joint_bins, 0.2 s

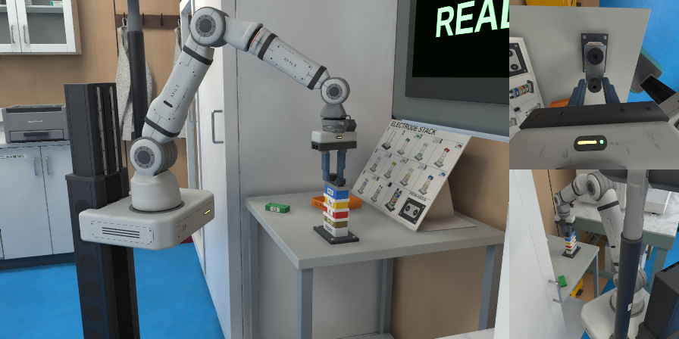R joints -5 24 99 0 57 -125, 585 43 161, 0 0 -100, -76 -64 0, 32. Torso joints 484. Base. Camera 776 -1106 430, -33 92 -21, 94 34 -2

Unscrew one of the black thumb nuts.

127 128 128 126 128 213 73 128 128 128 128
